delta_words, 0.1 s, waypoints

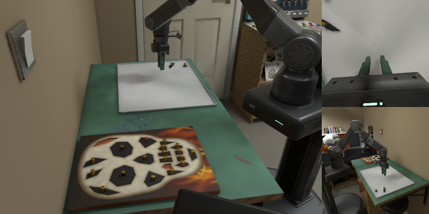R -1 502 1239, 0 100 -1, 29 -1 -96, 27. Base. Camera 571, 0 51 86, 100 0 0

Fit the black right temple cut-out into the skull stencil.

R right 37 down 13 away 111 ccw 3 B500500500
